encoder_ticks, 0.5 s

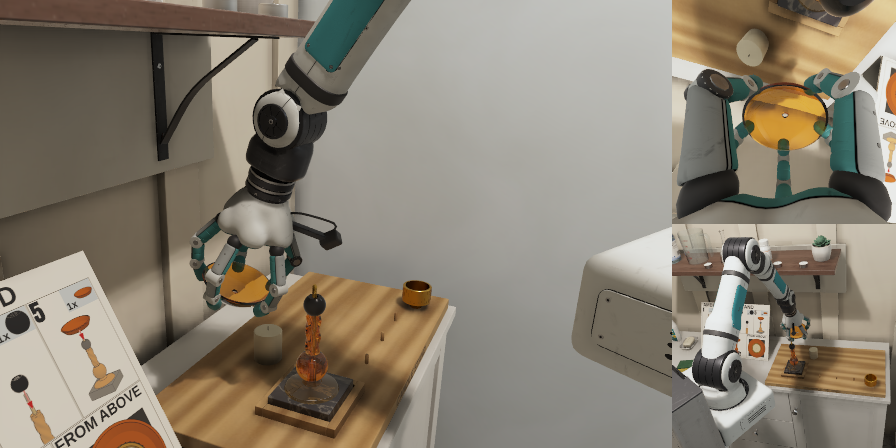R joints -23 40 103 -1 17 -57, 625 243 178, 30 13 -94, 13 98 17, 86, tips 0 -51 146, 47 -16 146, 29 41 147, -31 41 146, -48 -16 146. Torso joints 807. Camera -20 587 502, 75 -59 -30, -61 -79 4
1783,2505,3224,2038,2244,1400,86,0,-51,146,47,-16,146,29,41,147,-31,41,146,-48,-16,146,807

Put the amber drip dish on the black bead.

1789,2290,3428,2050,2248,1390,71,0,-49,146,45,-15,146,29,38,147,-29,39,146,-45,-15,146,807
